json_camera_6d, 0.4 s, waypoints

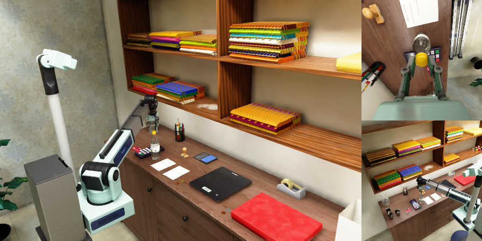R -193 72 2122, 5 93 36, -87 22 -44, 30. Base. Camera 1028, -6 -93 -35
{"arm": {"position": [-0.193, 0.072, 2.122], "rotation": [0.489, 0.289, -0.823, -0.871, 0.220, -0.440], "gripper": 0.030}, "base": [0.000, 0.000, 0.000]}

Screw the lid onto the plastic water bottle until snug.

{"arm": {"position": [-0.192, 0.072, 2.124], "rotation": [0.477, 0.288, -0.831, -0.877, 0.218, -0.428], "gripper": 0.015}, "base": [0.000, 0.000, 0.000]}
